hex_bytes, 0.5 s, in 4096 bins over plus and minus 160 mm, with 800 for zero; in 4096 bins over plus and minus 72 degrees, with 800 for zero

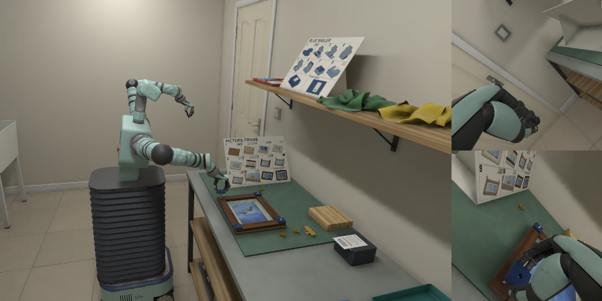R 13 714 1424, 0 100 0, 95 0 30, 29, tips 12 16 104, 21 58 105, 6 58 105. L -237 479 2109, 1 100 0, -96 1 -27, 0, tips 11 -35 103, 20 -39 105, 5 -43 105. Base. Camera 1635, 2 33 95, 100 -5 0

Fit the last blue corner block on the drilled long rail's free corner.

7FB8148B38007FF7EED23800800800800800800800800800800800800800800800FFF800800800800800800800800800800800800
